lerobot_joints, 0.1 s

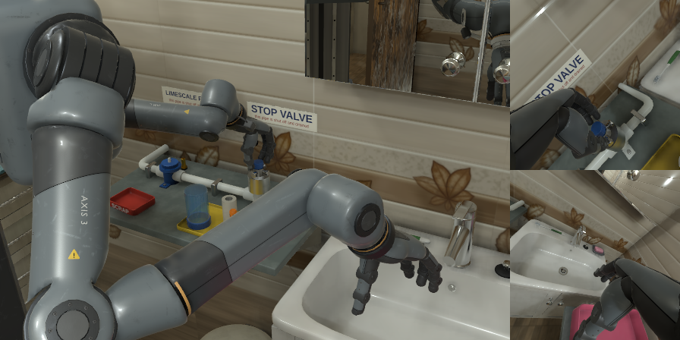R joints -32 35 15 130 38 -63 4, 389 -424 216, 0 1 -100, 100 0 0, 96, tips 17 -13 122, 29 106 123, 6 107 125, -18 107 121. L joints 16 34 -44 98 1 -69 67, 568 184 127, 0 2 -100, -97 -24 0, 33, tips 17 -22 124, 26 -71 125, 6 -70 124, -13 -42 62. Torso joints 911. Base. Camera -158 -917 819, 48 74 -48, 82 -57 -5
{"right_j1.pos": -31.6, "right_j2.pos": 34.7, "right_j3.pos": 14.8, "right_j4.pos": 130.5, "right_j5.pos": 38.2, "right_j6.pos": -63.2, "right_j7.pos": 4.3, "right_grip.pos": 100, "right_thumb_x.pos": 16.8, "right_thumb_y.pos": -12.7, "right_thumb_z.pos": 121.9, "right_index_x.pos": 29.1, "right_index_y.pos": 106.0, "right_index_z.pos": 123.5, "right_middle_x.pos": 5.6, "right_middle_y.pos": 107.0, "right_middle_z.pos": 124.6, "right_ring_x.pos": -18.0, "right_ring_y.pos": 106.8, "right_ring_z.pos": 121.1, "left_j1.pos": 16.3, "left_j2.pos": 34.5, "left_j3.pos": -44.4, "left_j4.pos": 97.7, "left_j5.pos": 1.4, "left_j6.pos": -68.5, "left_j7.pos": 67.3, "left_grip.pos": 34, "left_thumb_x.pos": 16.9, "left_thumb_y.pos": -21.5, "left_thumb_z.pos": 123.7, "left_index_x.pos": 25.7, "left_index_y.pos": -71.2, "left_index_z.pos": 124.9, "left_middle_x.pos": 5.6, "left_middle_y.pos": -70.2, "left_middle_z.pos": 124.0, "left_ring_x.pos": -13.3, "left_ring_y.pos": -41.8, "left_ring_z.pos": 62.0, "t1.pos": 910.8, "forward.pos": 0.0, "left.pos": 0.0, "turn_left.pos": 0.0}

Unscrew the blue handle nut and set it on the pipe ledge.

{"right_j1.pos": -31.5, "right_j2.pos": 34.7, "right_j3.pos": 14.9, "right_j4.pos": 130.6, "right_j5.pos": 38.2, "right_j6.pos": -63.4, "right_j7.pos": 4.4, "right_grip.pos": 100, "right_thumb_x.pos": 16.8, "right_thumb_y.pos": -12.7, "right_thumb_z.pos": 121.9, "right_index_x.pos": 29.1, "right_index_y.pos": 105.9, "right_index_z.pos": 123.5, "right_middle_x.pos": 5.6, "right_middle_y.pos": 107.0, "right_middle_z.pos": 124.6, "right_ring_x.pos": -18.0, "right_ring_y.pos": 106.8, "right_ring_z.pos": 121.1, "left_j1.pos": 18.8, "left_j2.pos": 45.9, "left_j3.pos": -47.8, "left_j4.pos": 100.8, "left_j5.pos": 18.7, "left_j6.pos": -50.6, "left_j7.pos": 45.0, "left_grip.pos": 35, "left_thumb_x.pos": 16.9, "left_thumb_y.pos": -22.1, "left_thumb_z.pos": 123.9, "left_index_x.pos": 26.2, "left_index_y.pos": -71.3, "left_index_z.pos": 124.9, "left_middle_x.pos": 5.6, "left_middle_y.pos": -71.4, "left_middle_z.pos": 124.4, "left_ring_x.pos": -13.4, "left_ring_y.pos": -41.0, "left_ring_z.pos": 65.8, "t1.pos": 909.5, "forward.pos": 0.0, "left.pos": 0.0, "turn_left.pos": 0.0}
